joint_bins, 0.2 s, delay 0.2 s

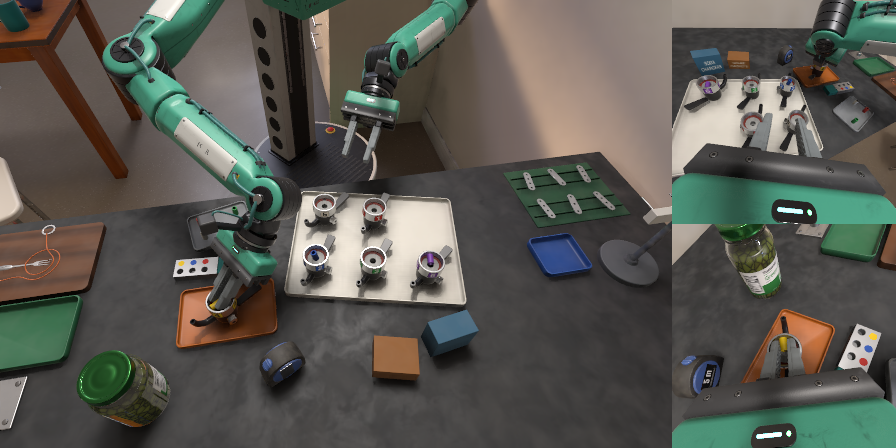R joints 49 68 -58 73 33 -86 -77, 556 -774 65, -5 -70 -71, -100 8 -1, 11. L joints 70 -13 -87 72 -136 34 30, 552 -400 149, 31 -81 -50, -93 -37 1, 34. Torso joints 582. Camera 902 -853 655, -41 46 -79, 74 67 0

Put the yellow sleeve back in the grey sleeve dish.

130 133 134 131 144 124 120 0 128 128 128 128 128 128 128 80 128
